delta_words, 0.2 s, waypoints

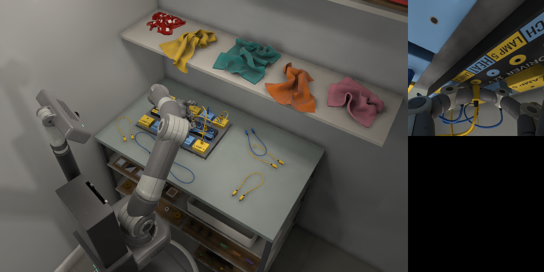R -48 1325 1297, 59 80 15, -15 -7 99, 6, tips 0 -16 157, 30 116 164, 0 13 160, -30 108 169. Base. Camera 1381, 0 74 67, 100 0 0

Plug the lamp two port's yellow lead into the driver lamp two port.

R down 7 tipaway 0 close 6t500514492i500493505m500477485r500492505 B500500500
